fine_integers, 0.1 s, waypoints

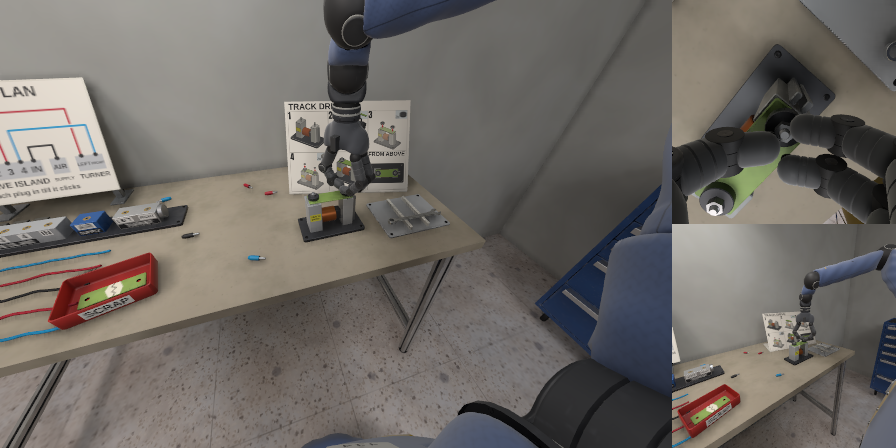R 630 -171 118, 1 0 -100, -77 -64 0, 2, tips 0 -14 159, 15 13 161, -15 6 157. Base. Head -14 40. Camera 137 -25 433, 74 -18 -65, -24 -97 0
62985,-17115,11829,-28462,13287,-93,191,0,-1449,15902,1517,1337,16101,-1517,647,15747,0,0,0,-2460,6966

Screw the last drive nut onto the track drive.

63499,-16949,11778,-21132,23249,-54,0,0,-858,15486,1517,682,15762,-1517,696,15725,6,2,-3,-2358,6970
